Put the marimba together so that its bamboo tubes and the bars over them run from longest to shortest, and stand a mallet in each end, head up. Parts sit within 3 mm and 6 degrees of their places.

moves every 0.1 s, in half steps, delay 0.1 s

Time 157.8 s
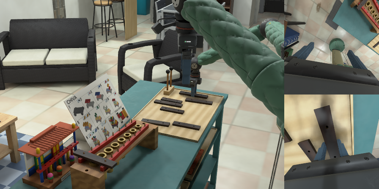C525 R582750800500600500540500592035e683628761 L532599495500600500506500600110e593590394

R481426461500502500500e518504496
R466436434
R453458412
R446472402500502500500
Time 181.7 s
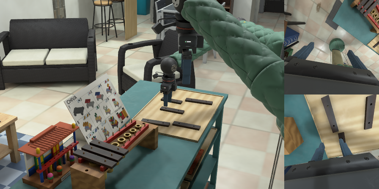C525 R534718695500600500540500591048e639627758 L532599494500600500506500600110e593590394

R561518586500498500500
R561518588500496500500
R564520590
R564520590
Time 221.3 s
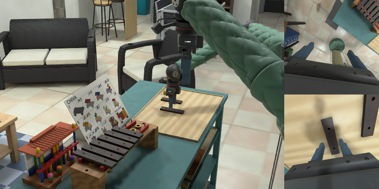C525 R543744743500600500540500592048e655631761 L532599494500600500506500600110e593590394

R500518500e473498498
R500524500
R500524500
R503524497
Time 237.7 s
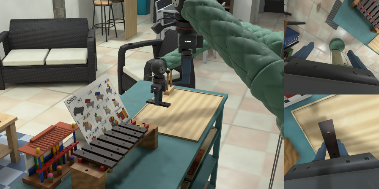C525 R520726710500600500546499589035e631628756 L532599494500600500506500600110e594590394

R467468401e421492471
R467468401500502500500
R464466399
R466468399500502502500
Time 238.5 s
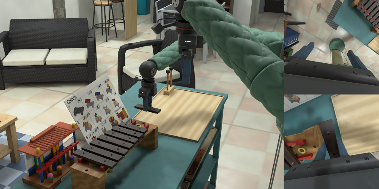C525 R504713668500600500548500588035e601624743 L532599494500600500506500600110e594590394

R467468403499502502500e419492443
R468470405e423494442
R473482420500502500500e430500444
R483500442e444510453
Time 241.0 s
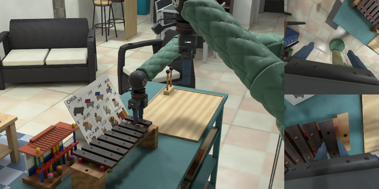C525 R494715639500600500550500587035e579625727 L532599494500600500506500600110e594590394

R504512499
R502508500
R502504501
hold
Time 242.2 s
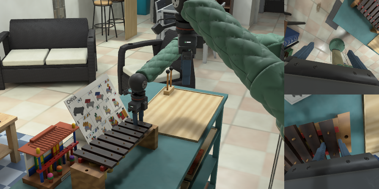C525 R494717638500600500550500587041e579626726 L532600494500600500506500600110e594590394

R509438522500490500500e513472511
R515440546500484500500e528478524
R521462575500484500500e543492535
R529482598500484500500e557502544
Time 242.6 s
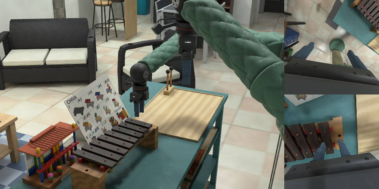C525 R496706645500600500543500590041e583621730 L532599494500600500506500600110e594590394

R531492608500482500500e564504547
R529492608500482500500e560502539
R528494604500482500500e558502536
R530494602500484500500
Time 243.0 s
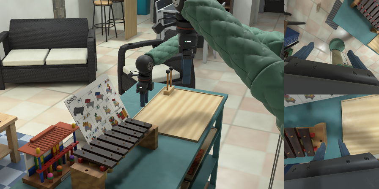C525 R502705668500600500530500595041e599620742 L532600494500600500506500600110e594590394

R528488604500484500500
R532498603501482498500
R530492602502482500500
R529492600500484500500e552500521 Le490500509
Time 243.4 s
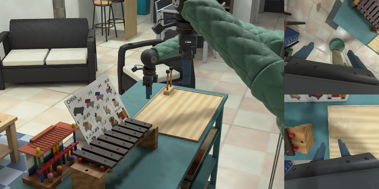C525 R508704691500600500517500599041e615622750 L532599494500600500506500600110e594590394

R530492604500484500500e552500519
R531490606502484500500e547504516
R530490604502482500500e549506515
R529492600500482500500e540504511
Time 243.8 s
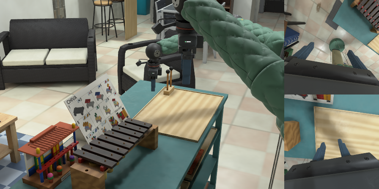C525 R514703714500600500505500600041e630622756 L532599494500600500506500600110e594590394

R530492602500484500500e537506510
R530492602502484500500e535506508
R530492604502482500500e532506507
R529490600500482500500e528500504
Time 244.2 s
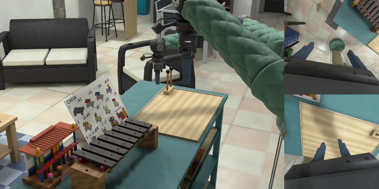C525 R520702736500600500492500600041e642624759 L532599494500600500506500600110e594590394

R530490602500484500500
R530490602502484500500
R532492603502482500500
R530492602500482500500
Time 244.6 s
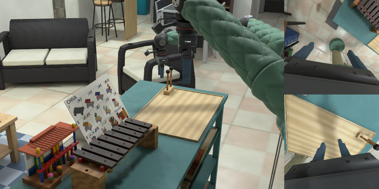C525 R526701759500600500479500598041e651624760 L532599494500600500506500600110e594590394

R530492602500484500500
R530492604502484500500
R530490602502482501500
R529490600500482502500
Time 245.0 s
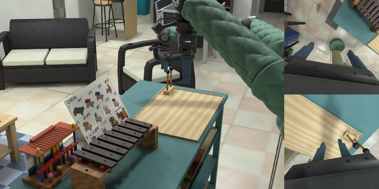C525 R532700782500600500466500594041e656625761 L532599494500600500506500600110e594590394

R531492600500484500500
R527496590502484500500
R523506573502486500500e475496498
R516516550502488500500 Le487504507
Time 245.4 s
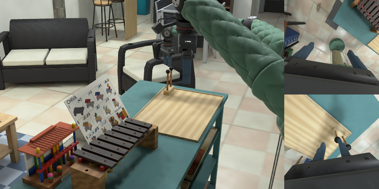C525 R538700803500600499454500589041e657626761 L532599494500600500506500600110e594590394

R507526523502492500500e475502498
R503524505e477502499
Re479498499
R503498497
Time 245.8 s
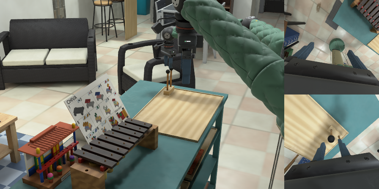C525 R539705808500600500450500587041e655626761 L532599494500600500506500600110e594590394

hold
hold
hold
R501496496
R501494494
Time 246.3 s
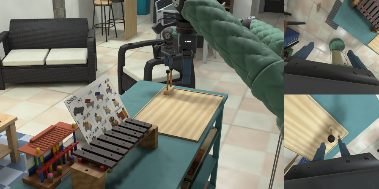C525 R539705808500600500450500587041e655626761 L532599494500600500506500600110e594590394

R501494494
hold
hold
hold
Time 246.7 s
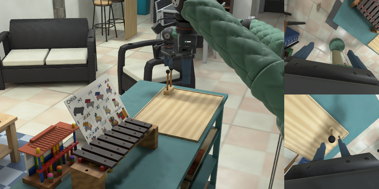C525 R539705808500600500450500587041e655626761 L532599494500600500506500600110e594590394

R501506498
R501518498
R501524498
R502526500
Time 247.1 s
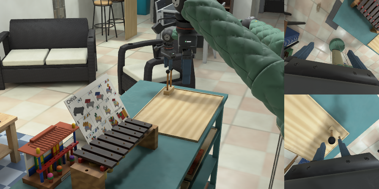C525 R539708808500600500450500587041e655626761 L532599494500600500506500600110e594590394

R504530499
R503528497
R503524497
R501518498
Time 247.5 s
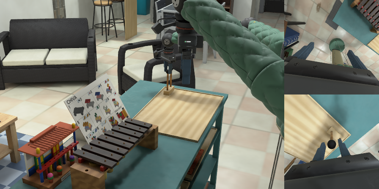C525 R539715808500600500450500587041e653627761 L532599494500600500506500600110e594590394

R501506498
hold
R503496497500498500460
hold
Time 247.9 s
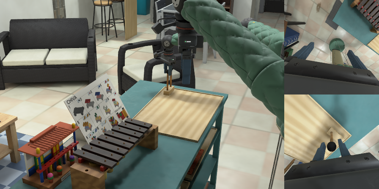C525 R539717808500600500450500587041e653628761 L532599494500600500506500600110e594590394

hold
hold
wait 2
R501480498
R501460498
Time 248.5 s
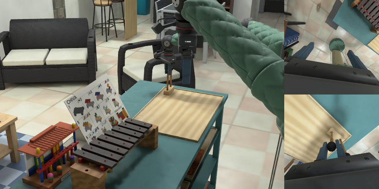C525 R539717808500600500450500586026e653628761 L532599494500600500506500600110e594590394

R501432498
R500412492
R491416471500498500500
R479438445500496500500e485486497 Le488498509
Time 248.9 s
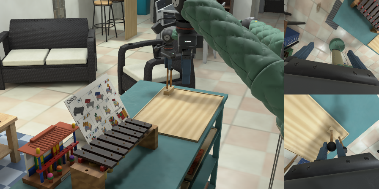C525 R539705807500600500450500586026e656627761 L532599494500600500506500600110e594590394

R466462422500494500500
R458472407500494500500
R456480397500494500500
R459480401500494500500
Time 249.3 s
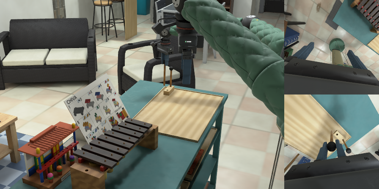C525 R532696792500600500446500584026e654625761 L532599494500600500506500600110e594590394

R461480400498494500500
R460478398498494500500e453488492
R460478398500494500500e448486489
R458478399500494500500e442486489
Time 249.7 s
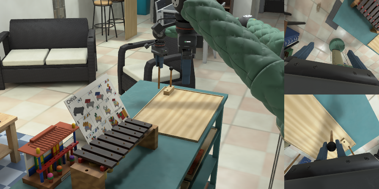C525 R522692771500600500443500582026e649623760 L532599494500600500506500600110e594590394

R456480399
R457478401500496500500
R458480399500494500500
R458478399498494500500
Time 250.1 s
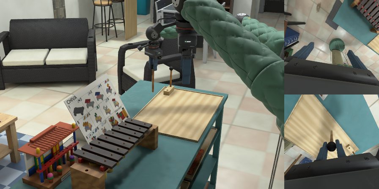C525 R513688749501600501440500580026e639621758 L532599494500600500506500600110e594590394

R461480400498494500500e431482479
R461478400500494502500
R458476399500494502500
R458480397500494500500
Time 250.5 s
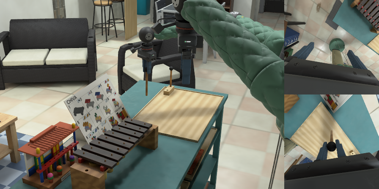C525 R503685728500600500436500577026e628618755 L532599494500600500506500600110e594590394

R459480401500494500500e418484466
R458480399500494500500
R458478399498494500500
R458478399498494500500
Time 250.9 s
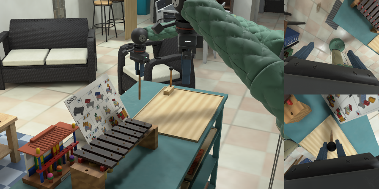C525 R493681706500600500433500574026e613615749 L532599494500600500506500600110e594590394

R458478399500494500500e413486450
R458480399500494502500e412486447
R458480397500494502500e415488444
R460482398500494500500e414494440
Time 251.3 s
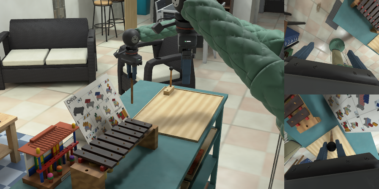C525 R484677684500600500430500571026e598612740 L532599494500600500506500600110e594590394

R460480398500494500500e415490435
R463482400e419488433
R462484398500496502500
R464484399498494500500
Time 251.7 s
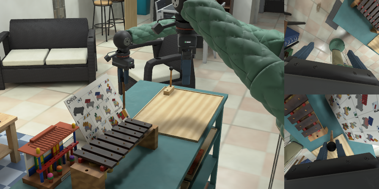C525 R474674662500600500427500568026e583609729 L532600494500600500506500600110e594590394

R466486397498494500500e423500423
R466488397500494500500e423496417
R468488397500494502500e427498416
R468490399500494502500e434504417
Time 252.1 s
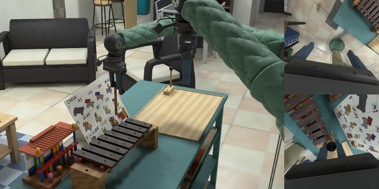C525 R466672640501600500424500565026e569607715 L532599494500600500506500600110e594590394

R470492398498494500500e435504412
R472494396498494500500e435504406
R472494398500494502500
R475494399500494502500
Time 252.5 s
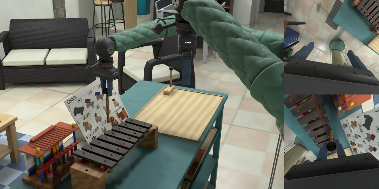C525 R459670617500600500421500562026e557606699 L532600494500600500506500600110e594590394

R477496399500494500500e446512400
R476498397498494500500e449512397
R478498394499494502500e453514394
R480498396500496502500e456516389
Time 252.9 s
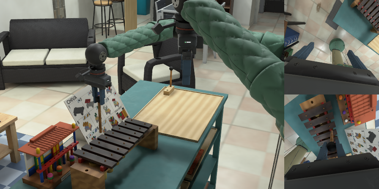C525 R453670594500600500418500558026e547606680 L532599494500600500506500600110e594590394

R480500394500496500500e461516384
R480502396500494500500e464516379
R482504395499494502500e465520377
R483508401499494502500
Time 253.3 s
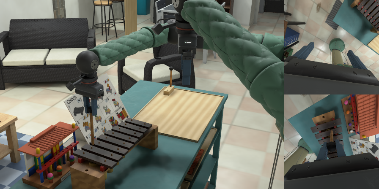C525 R448671570501600500416500555026e539607659 L532599494500600500506500600110e594590394

R485528419500494500500
R491548445500494500500
R496550472
R501534494499498502500
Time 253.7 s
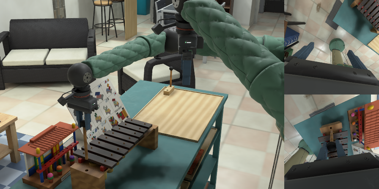C525 R444678552501600500414500551026e536613641 L532600493500600500506500600110e593590394

R505516503
hold
R502496501
hold
